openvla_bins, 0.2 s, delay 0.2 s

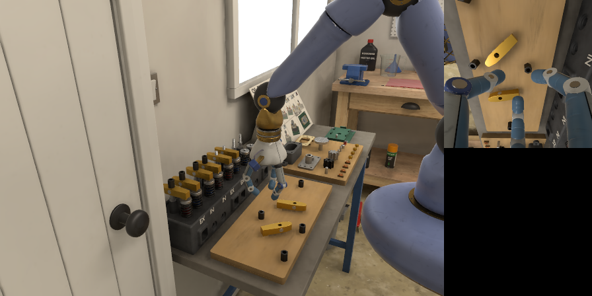R 120 111 898, 3 91 41, -52 -33 78, 41, tips 0 -28 147, 25 14 146, -25 14 146. Base. Camera 594, -3 -92 -40

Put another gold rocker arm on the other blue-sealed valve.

131 141 127 128 141 134 73 128 128 128 128 128 128 128 128 128 128 128 128
